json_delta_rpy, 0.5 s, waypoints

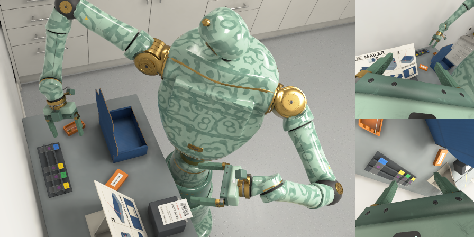R 238 -475 157, 29 39 -87, -22 92 34, 95. L 395 43 416, 9 -93 -35, -99 -7 -7, 110. Base. Camera 968 2 1435, -60 -7 -80, -30 94 15

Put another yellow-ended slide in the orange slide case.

{"right": {"position": {"x": 76.0, "y": -37.3, "z": -105.2}, "rotation": {"roll": -16.3, "pitch": -14.0, "yaw": 27.0}}, "left": {"position": {"x": 0.0, "y": 0.3, "z": 0.0}}, "base": {"forward": 0.1, "left": -0.2, "turn_left": 0.0}}
